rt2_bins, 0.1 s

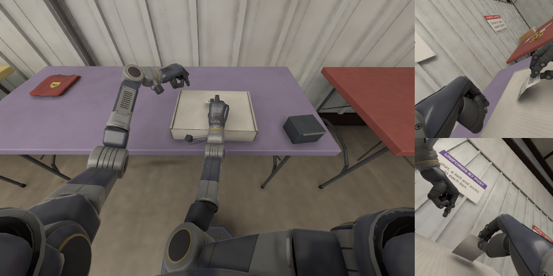R 631 -29 137, 95 -3 -31, 30 -10 95, 0, tips 15 42 124, 24 52 126, 6 54 125, -10 43 56, -22 42 51. L 726 94 167, 37 -44 -82, -52 63 -58, 0, tips 21 -44 80, 17 -48 125, 6 -44 74, -10 -40 66, -22 -39 60. Base. Camera 109 1 559, 61 0 -79, 0 -100 0

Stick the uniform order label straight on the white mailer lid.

0 128 129 127 128 128 126 255 127 129 127 128 128 128 128 128 128 128 128 128 128 128 128 128 128 128 128 128 128 255 128 128 128 128 128 128 128 128 128 128 128 128 128 128 128 128 128 128
